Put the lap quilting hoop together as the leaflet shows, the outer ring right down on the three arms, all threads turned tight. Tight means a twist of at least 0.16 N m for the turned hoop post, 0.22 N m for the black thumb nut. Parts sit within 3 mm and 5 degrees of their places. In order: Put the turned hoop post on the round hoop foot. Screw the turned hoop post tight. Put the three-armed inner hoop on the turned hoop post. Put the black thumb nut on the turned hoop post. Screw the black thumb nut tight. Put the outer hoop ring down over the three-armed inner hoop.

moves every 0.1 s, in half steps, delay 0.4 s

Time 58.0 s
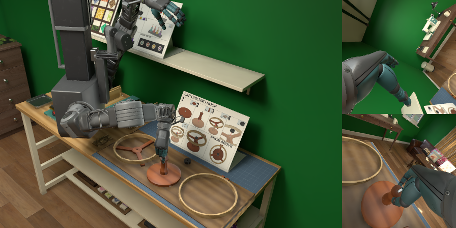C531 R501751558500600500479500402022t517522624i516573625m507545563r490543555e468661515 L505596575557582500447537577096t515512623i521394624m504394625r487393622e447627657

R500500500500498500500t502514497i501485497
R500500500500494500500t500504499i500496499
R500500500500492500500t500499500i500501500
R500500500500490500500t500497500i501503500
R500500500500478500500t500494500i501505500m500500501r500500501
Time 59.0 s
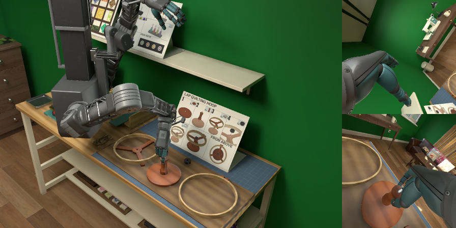C531 R501751558500600500484500401029t517517624i516577625m507545564r490543556e465652522 L505596575557582500447537577096t515512623i521394624m504394625r487393622e447627657

R500500500500392498500m499499503r500499504e450570382
R498500501500392500500e433578382
R498500500500392500500m500500501
R501500496500392500500
R500502498502398500500
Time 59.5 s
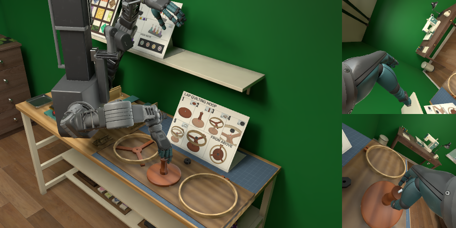C531 R501750558499600500565500424033t515513624i515580625m507544573r490541564e460660503 L505596575557582500447537577096t515512623i521394624m504394625r487393622e447627657

R500502498502404500500
R500500498502414500500
R500500498502422500500e454522478
R500500500501428502500
R502500500500430500500e489522493
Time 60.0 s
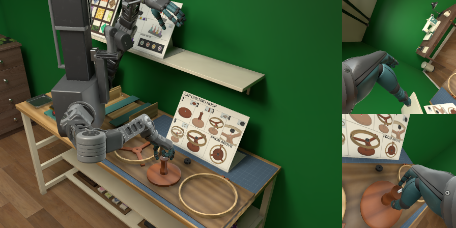C531 R501751558500600499600500510033t515513624i515580625m506544574r490541566e439677478 L505596575557582500447537577096t515512623i521394624m504394625r487393622e447627657

R502500500500430500500e500534494
R500500500502428500500e507536496
R500498498502424500500e520538501
R500500500500416500500e535538507
R500502502500410502500e552532515
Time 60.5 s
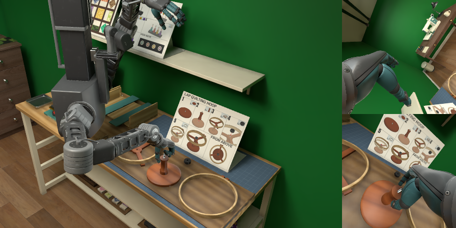C531 R501750558500600499571500571033t515513624i515580625m506544574r490541566e428684472 L505596575557582500447537577096t515512623i521394624m504394625r487393622e447627657

R500500502500400502500
R502500500500394500500
R502500500500390500500
R500500500500390500500e587498557
R500500502498390500500
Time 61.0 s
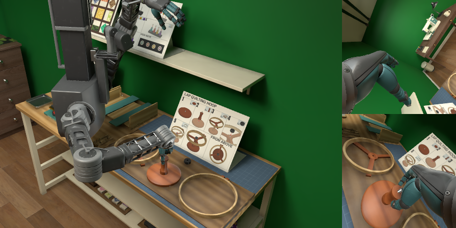C531 R501750558500600500505500600033t515513624i515580625m506544574r490541566e436693473 L505596575557582500447537577096t515512623i521394624m504394625r487393622e447627657

R502502500498390500500e576480567
R502502500498390501500
R500500498496390499500e557484562
R500500500496390499500e547472559
R500500500496390499500e537444559
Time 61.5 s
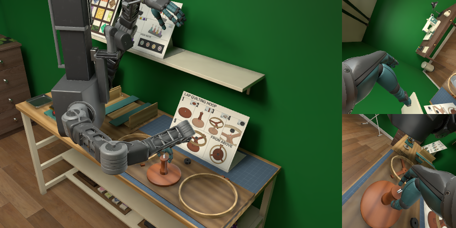C531 R501750558500600501419500559033t515513624i515580625m506544574r490541566e456694486 L505596575557582500447537577096t515512623i521394624m504394625r487393622e448627657

R502500499496392499500e524428553
R501498496496398499500e512440540
R500498498498434500500
hold
hold
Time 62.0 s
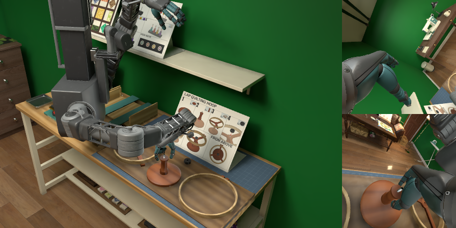C531 R501751558499600501407500464033t515513624i515580625m506544574r490541566e470687501 L505596575557582500447537577096t515512623i521394624m504394625r487393622e447627657

hold
Rt500505500i500495500
hold
Rt500505500i500495500
Rt500504500i500495500
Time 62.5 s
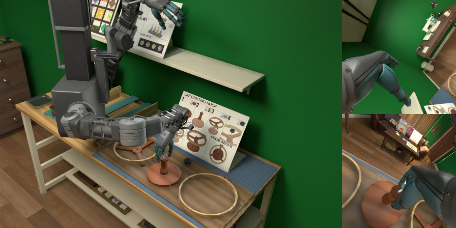C531 R501750558500600500428500431033t515513624i515580625m506544574r490541566e472680507 L505596575557582500447537577096t515512623i521394624m504394625r487393622e447627657

Rt500504500i500499500
Rt500504500i500501500
R500500500t500504500i500501500
Rt500503499i501494499
Rt500510498i501487498m500500498r500500498
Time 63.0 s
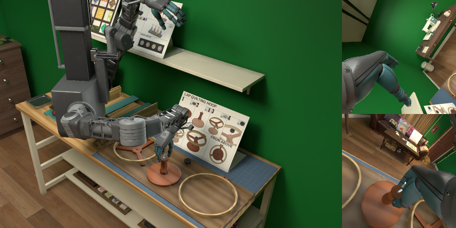C531 R501750558500600500427500431025t515519624i515575626m506544574r490541566e472680507 L505596575557582500447537577096t515512623i521394624m504394625r487393622e447627657

Rt501517496i502481496m500500497r500500497
R500500500500508500500t501518496i502481496m500500497
R500500500500522500500t501519496m500500497r500500497
R500500500500548500500m500500497r500500497e496500493
R500502500500580500500m500500497
R500502500500602498500t503519495m500500497r500500497e480512466
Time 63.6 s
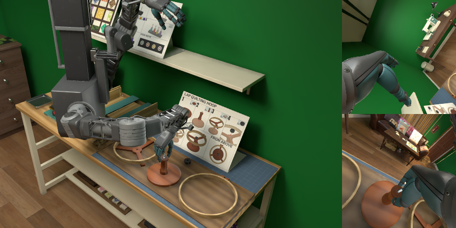C531 R501750558500600500427500431022t515522624i515573625m507544572r490541564e472680507 L505596575557582500447537577096t515512623i521394624m504394625r487393622e447627657

R500502500502610499500
R500504500502610499500m500500497r500501497e462512447
R500504500502610500500
R500502500500610500500i502481496m500500497r500501498e438504435
R498504500500610498500
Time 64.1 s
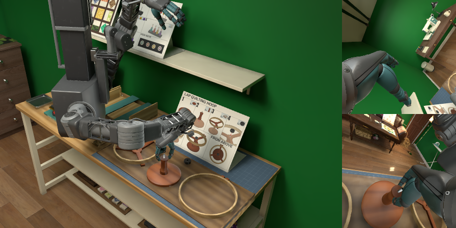C531 R501750558500600500402500478021t515522624i515573625m507544568r490541560e469681503 L505596575557582500447537577096t515512623i521394624m504394625r487393622e447627657

R498504500500610498500e423502437
R498504500502610499500t501518496m500501499r499501499
R498504500502608499500e414500447
R498504500500606498500
R500504500500600498500
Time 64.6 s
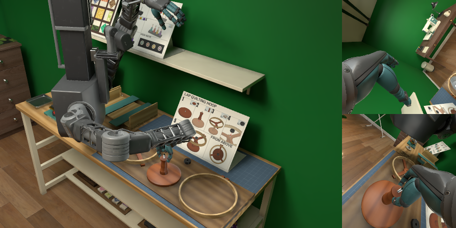C531 R501750558500600499429501571021t516522624i516573625m507544564r490542556e456684487 L505596575557582500447537577096t515512623i521394624m504394625r487393622e447627657

R500504500500586498500
R500504500500576498500e458494485
R500504500500570498500e469500490
R500504500498570500500e482516491
R500504500498570500500e490524491
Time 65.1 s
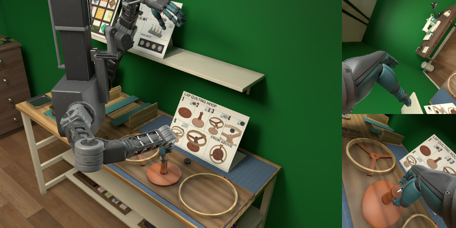C531 R501750558500600500518500598022t515522624i516573625m507545563r489543556e435684475 L505596575557582500447537577096t515512623i521394624m504394625r487393622e447627657

R500506500498572500500
R500504500499576498500
R502504500499580498500
R502504500499586498500
R502504500498594500500e580464543
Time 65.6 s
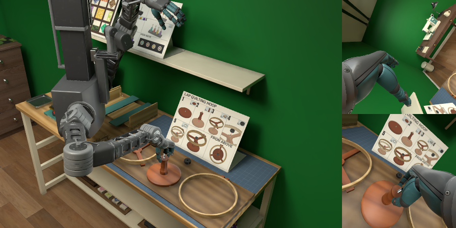C531 R501750558499600500575500567022t515522624i516572625m507545563r489543556e428686471 L505596575557582500447537577096t515512623i521394624m504394625r487393622e447627657

R502504500498600500500
R502504500496606499500t504519496i501483496e607462575
R502504500496610499500e606468587
R502504500496612499500
R500504500496594499500t509520495
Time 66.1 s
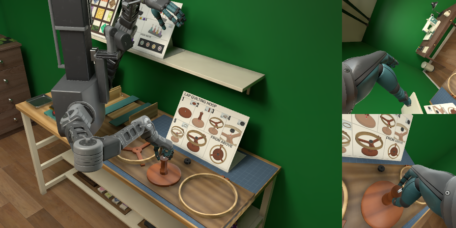C531 R501751558499600501600501498022t514521624i516572625m507545563r489543556e439682476 L505596575557582500447537577096t515512623i521394624m504394625r487393622e447627657

R498502500496554499500
R500502502
hold
Rt511519496
Rt507512498i501490498
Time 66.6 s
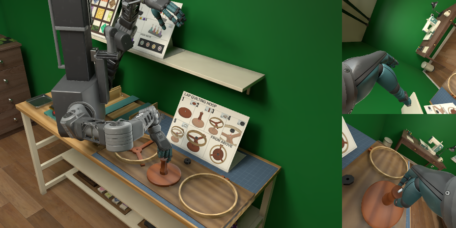C531 R501751558500600501558501418022t510521624i515572625m507545563r489543556e462677495 L505596575557582500447537577096t515512623i521394624m504394625r487393622e447627656

R498500500t501502500i500498500e500492502
Rt499498500i500502500
R500500500t499496500i499503500
Rt501492500i500507500m500500502r500499502
Rt503483500i500518500m500499506r500499505
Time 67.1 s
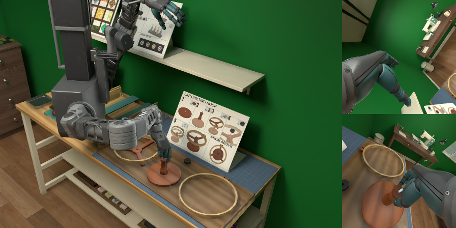C531 R501751558500600500552500414022t512521624i516573625m507545563r489543556e464677497 L505596575557582500447537577096t515512623i521394624m504394625r487393622e447627656

Rt503486500i500514500r501497506
Ri500507500m500500506r501498506
Rt502498500m500500506r501499505
R500492500t501500500i500499500r500500504
R500476500
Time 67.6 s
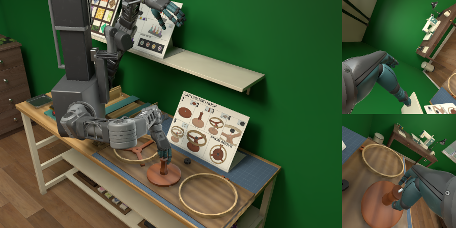C531 R501751558500600500551500414041t513509625i515586626m507544567r489542559e464676497 L505596575557582500447537577096t515512623i521394624m504394625r487393622e447627657

R500456502
R495434505e481450503
R485426519500496502500e482436516
R471440542497492505500m500500501e494428540
R455464565494488507500e507428564
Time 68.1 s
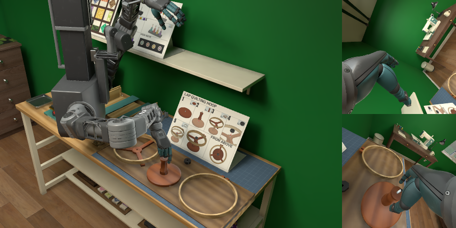C531 R501748558500600500551500414047t515504624i515589626m507544574r490540566e463675497 L505596575557582500447537577096t515512623i521394624m504394625r487393622e447627657

R445476577494486507500e508428581
R440482582494486509500e509436587
R440484582494486509500e505440592
R441484584494486509500e506454590
R441484584496484509500e509470585
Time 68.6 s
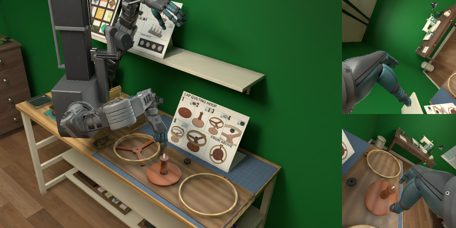C531 R493734568497600497557499418047t515504624i515589626m507544574r490540566e461660505 L505596575557582500447537577096t515512623i521394624m504394625r487393622e447627657

R440484584496484509500e496462590
R440484582494486509500e487462594
R443490578494486509500e492478589
R451504570496488507500
R464528553497490505500
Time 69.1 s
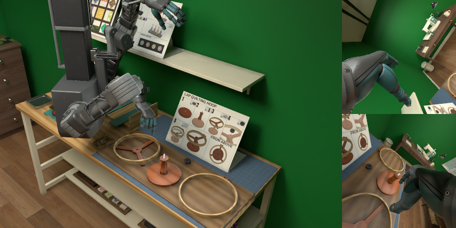C531 R477729590491599490567499426047t515504624i515589626m507544575r490540566e463646528 L505596575557582500447537577096t515512623i521394624m504394625r487393622e447627657

R480562528e528532551
R494586509e556568531
R500598500e576600517
R500602500e577620513
R500604500e566628509
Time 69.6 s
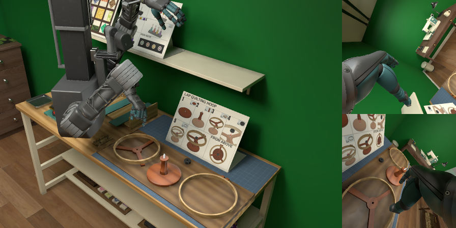C531 R465731607487598484575499434047t515504624i515589626m507544575r490540566e462641551 L505596575557582500447537577096t515512623i521394624m504394625r487393622e447627657

R498594501e550622505
R500570500e533598498
R500544500e519564497
R500520500e509530496
R500506500
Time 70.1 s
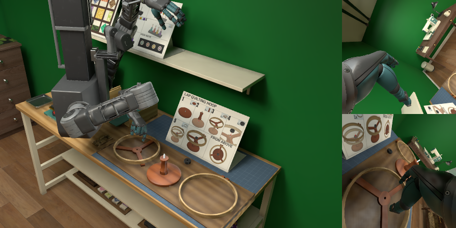C531 R464757607486598484575500434047t515504624i515589626m507544575r490540566e479667557 L505596575557582500447537577096t515512623i521394624m504394625r487393622e447627657

hold
hold
R500524498t501505500i500497500e508538494
R499548498e513576489
R498552500t500505500i500496500e511582488
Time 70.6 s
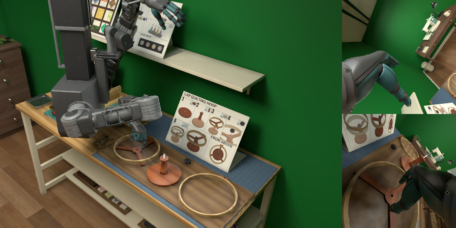C531 R464765607486598484575500434047t515504624i515589626m507544575r490540566e484682557 L505596575557582500447537577096t515512623i521394624m504394625r487393622e447627657

R498538501t500504500i500496500e507564489
R500522500t500504500i500496500e501538496
Rt500504500i500496500
Ri500496500
Rt501504500i500496500
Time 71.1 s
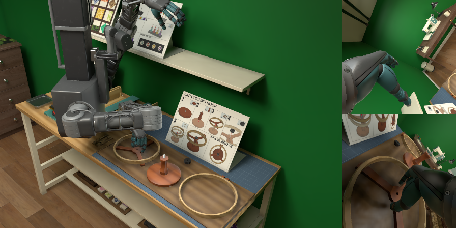C531 R464774607486598484575500434041t515509624i515585626m507544575r490540566e485694555 L505596575557582500447537577096t515512623i521394624m504394625r487393622e447627657

Ri500495500
Rt501500500i500495500
Rt501504500
Rt501514499i501488498m500500497r500501498
Rt502524497i502479495r500500497
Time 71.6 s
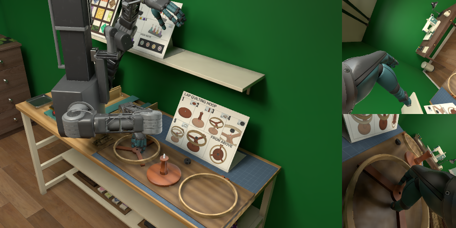C531 R464775607486598485575500434036t514510624i515579626m507544575r490540566e486699554 L505596575557582500447537577096t515512623i521394624m504394625r487393622e447627656

Rt502525496i502478494m500500497r500500497
Rt503527495i503478494m500500497r500500497
Rm500500497r500500497
R500500498m500500497
R500492498i502478494m500500497r500501497e501504496
R500482498e501506490
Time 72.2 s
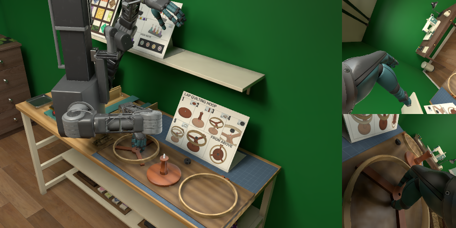C531 R464775607486598485575500434029t514514624i515572625m507544572r490540563e486699554 L505596575557582500447537577096t515512623i521394624m504394625r487393622e447627656

R503462497i501477494m500500497r500501497e501480488
R506446493e498440493
R512432486m500500497r500501498e493406486
R518424478e486390476
R521418474e474384471
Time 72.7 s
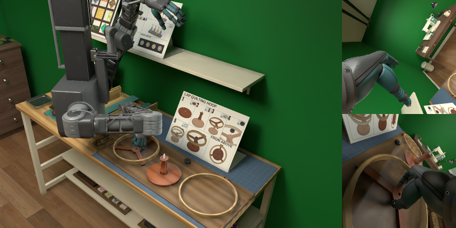C531 R464774607486598484575500434028t515515624i517573625m507544567r490541559e486700553 L505596575557582500447537577096t515512623i521394624m504394625r487393622e447627657

R519418474500500502500m500501499r500501499e465388466
R519420474e458394462
R521420474e450400462
R524424471e444406461
R525434467e452432455
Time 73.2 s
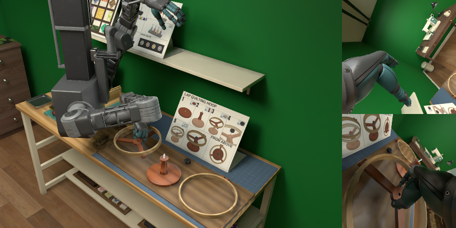C531 R467756603487598484575500434028t515515624i515573625m507544564r490542556e483677549 L505596575557582500447537577096t515512623i521394624m504394625r487393622e448627657

R534456455e462460445
R543480445e465470444
R549496436t501526494e470482441
R552502433e479500437
R555506431e484514434
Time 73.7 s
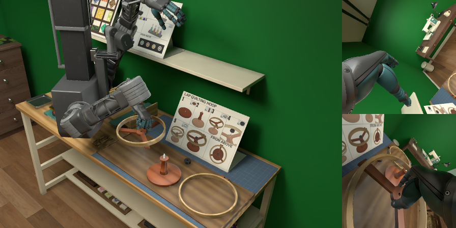C531 R473736595486598485575500434028t515515624i515573625m507545563r490543555e470652538 L505596575557582500447537577096t515512623i521394624m504394625r487393622e447627657

R555506431e481516435
R553506431t501525495i504476493
R552504433
R551506437
R545508443e488528451
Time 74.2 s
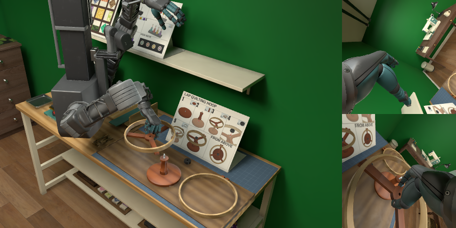C531 R486735579486598485575500434028t515516624i515573625m507545563r490543555e463650521 L505596575557582500447537577096t515512623i521394624m504394625r487393622e448627657

R531510458
R516510477
R506506491
hold
hold
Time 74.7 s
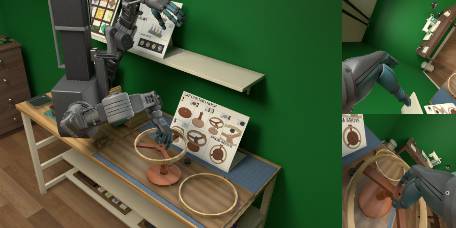C531 R499737562486598485575500434028t514516624i517573625m507545563r490543555e459656506 L505596575557582500447537577096t515512623i521394624m504394625r487393622e447627657

hold
R503504503496500501500
R505510503493500502500
R507512504493500504500
R506510501493500504500
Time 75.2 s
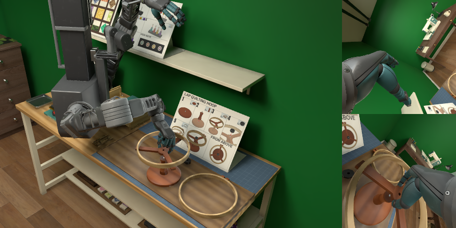C531 R501738559486598484575500434028t514516624i517573625m507545563r490543555e458657504 L505596575557582500447537577096t515512623i521394624m504394625r487393622e447627657

R504510501t503525494i501476493
R502510500
R500510500
R500508500
R500504500
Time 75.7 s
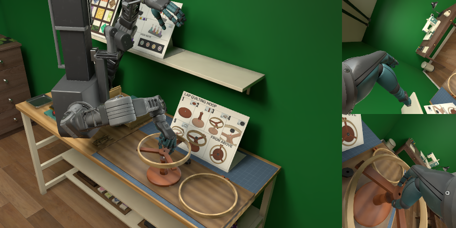C531 R503740559484597479575499434028t514516624i517573625m507545563r490543555e461658507 L505596575557582500447537577096t515512623i521394624m504394625r487393622e447627657

hold
hold
R500508500
R500518500501500502500
R500522498
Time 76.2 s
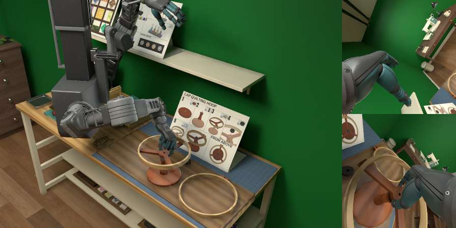C531 R503743559484596479575498434028t515516624i515573625m507545563r490543555e463659508 L505596575557582500447537577096t515512623i521394624m504394625r487393622e447627657

R502520499501500502500
R500512500502500500500
R500504500
hold
hold
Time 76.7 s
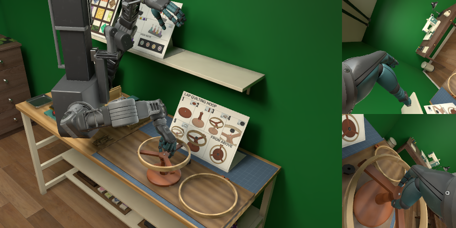C531 R503746559483596479575500434028t515516624i515573625m507545563r490543555e464660508 L505596575557582500447537577096t515512623i521394624m504394625r487393622e447627657

Rt501513498i502488498
Rt501500500i500499500
Rt500498500i500502500
Rt500496500i500504500
Rt500491500i500511500m500499503r500499503
R500500500t500489500i500514500m500499507r500499505
Rt500494500i500510500m500498507r500499505
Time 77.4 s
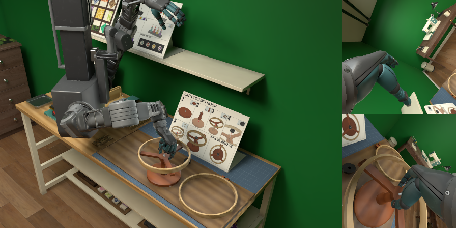C531 R503747559482596480575500434030t515514624i515574625m507545563r490543555e464661508 L505596575557582500447537577096t515512623i521394624m504394625r487393622e447627657

Rt500499500i500504500m500500506r500499505
R500498500t500506500i500496500m500500505r500498506
R500484500t500506500
R500464502t500505500i500495500
R504440507500496500500t500506500i501495500e480472499
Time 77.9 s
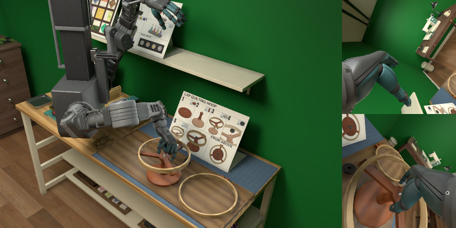C531 R503747559482596480575500434047t515504624i515588625m507543570r490542560e464661508 L505596575557582500447537577096t515512623i521394624m504394625r487393622e447627657

R511424513500492502500t500501500i500499500e479466503
R531436533498488501500e498474524
R555464553498486501500e523488549
R571486570498486501500
R578496575498486501500
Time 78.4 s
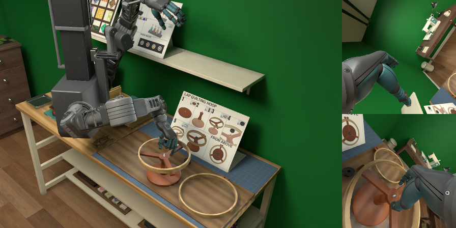C531 R503738560483596480576500435036t515512624i515582625m507543574r490540566e462658507 L505596575557582500447537577096t515512623i521394624m504394625r487393622e447627657

R580500576498484501500
R578504574498484500500
R563526559498484500500e533522564
R543554542498484500500
R523582522498484500500e531554516
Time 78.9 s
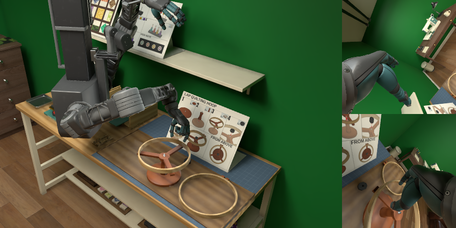C531 R519731575484596476584501445037t515511624i515583625m507543574r490540566e467656520 L505596575557582500447537577096t515512623i521394624m504394625r487393622e447627657

R508602508498484500500e532568498
R500612500500486500500e530582487
R499610498498486500500e525578490
R500590500498488500500e517558498
R500564502500490500500e511540499
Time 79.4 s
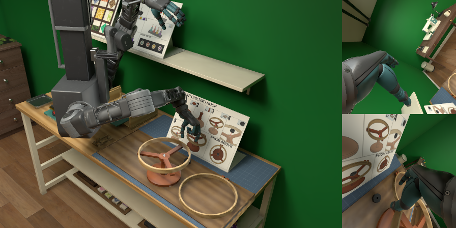C531 R532744587486595471591500458037t515511624i515583625m507543574r490540566e477664534 L505596575557582500447537577096t515512623i521394624m504394625r487393622e447627657

R500534500e505528495
hold
hold
hold
R497518495t500503500i500496500
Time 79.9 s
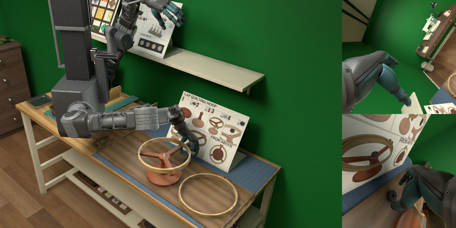C531 R532767587489594469595500468037t515511624i515583625m507543574r490540566e482681533 L505596575557582500447537577096t515512623i521394624m504394625r487393622e447627657

R495536488t500504500i500495500
R495540486t500504500i500495500
R497530489t500504500i500495500
R500516494t500504500i500495500
Ri500495500
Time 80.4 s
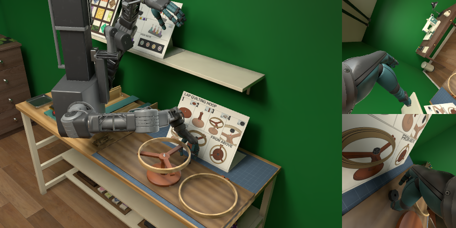C531 R531770586489595469595500468035t515512624i515581625m507543574r490540566e483683532 L505596575557582500447537577096t515512623i521394624m504394625r487393622e447627657

Rt500504500i500495500
Rt500504500i500495500
Rt500504500i500494500
Rt500504500i500494500
Rt500504500i500494500
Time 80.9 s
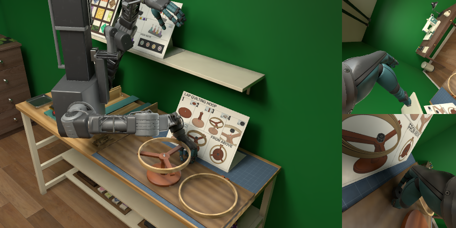C531 R531775584489595469595500468026t515518624i515573625m507543574r490540566e483687531 L505596575557582500447537577096t515512623i521394624m504394625r487393622e447627657

Ri501495499
Rt501512498i502488497m500500498r500501498
Rt502519495i503481494m500500497r500500497
Rt502521495i503481494m500500497r500500497
Rt502522494i503479493m500500497r500500497
R500498500m500500497r500500497
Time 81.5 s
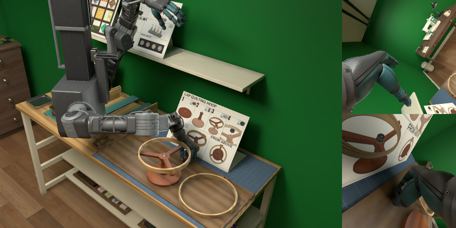C531 R531775584489595469595500468020t515521625i515568626m507543574r490540566e483687531 L505596575557582500447537577096t515512623i521394624m504394625r487393622e447627657

R501490502m500500497
R502476507m500500497r500501497
R505450512
R505426512t501521495m500500497r500501497e493462502
R508408510e488448499
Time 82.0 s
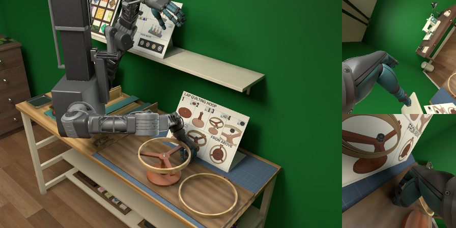C531 R531775584489595469595500468018t515523624i515567626m507544569r490541561e483687531 L505596575557582500447537577096t515512623i521394624m504394625r487393622e447627657

R509400506m500500497r500501498e485448494
R507394506e484452496
R505396505e483454496
R501400502m500501499r500501499e483456496
R493412494
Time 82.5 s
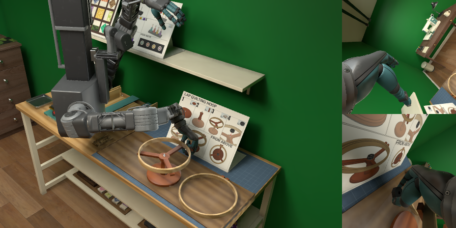C531 R532760587489595469595500468018t515523624i515567625m507544565r490542557e481679531 L505596575557582500447537577096t515512623i521394624m504394625r487393622e447627657

R471440474
R448470452
R431488437
R423496431e458486423
R421500428e452488422
